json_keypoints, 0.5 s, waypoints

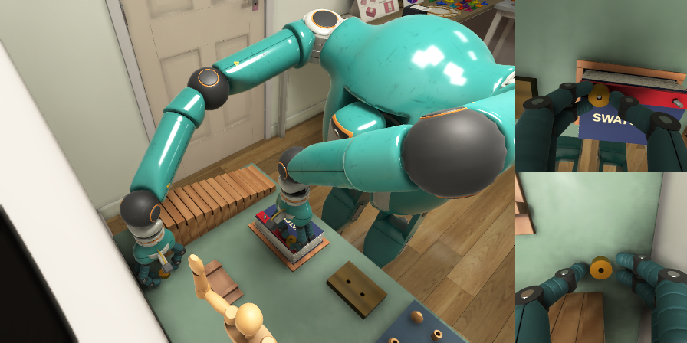R 614 -151 777, 1 -2 -100, 100 0 1, 34, tips 0 -26 145, 12 25 147, -12 25 147. L 341 -1 835, 0 1 -100, 8 -100 -1, 17, tips 0 17 145, 12 -17 147, -12 -17 146. Base. Camera 678 306 1472, -45 -58 -68, -78 62 -1
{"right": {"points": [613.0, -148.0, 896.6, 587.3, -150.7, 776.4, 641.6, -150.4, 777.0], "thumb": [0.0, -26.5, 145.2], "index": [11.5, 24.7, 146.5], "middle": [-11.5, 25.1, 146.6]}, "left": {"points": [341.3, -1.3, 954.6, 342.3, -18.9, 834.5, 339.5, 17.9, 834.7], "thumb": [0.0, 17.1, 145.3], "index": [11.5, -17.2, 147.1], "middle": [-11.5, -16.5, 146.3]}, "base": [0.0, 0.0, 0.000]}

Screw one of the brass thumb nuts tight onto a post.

{"right": {"points": [612.4, -148.0, 894.0, 586.3, -150.8, 773.7, 641.6, -150.6, 774.4], "thumb": [0.0, -27.2, 146.1], "index": [11.5, 25.6, 146.5], "middle": [-11.5, 24.9, 146.7]}, "left": {"points": [337.9, 0.8, 954.5, 328.2, -5.0, 834.5, 347.1, 6.7, 834.5], "thumb": [0.0, 7.7, 141.7], "index": [11.5, -7.9, 144.3], "middle": [-11.5, -10.2, 144.0]}, "base": [-0.2, 0.0, 0.000]}
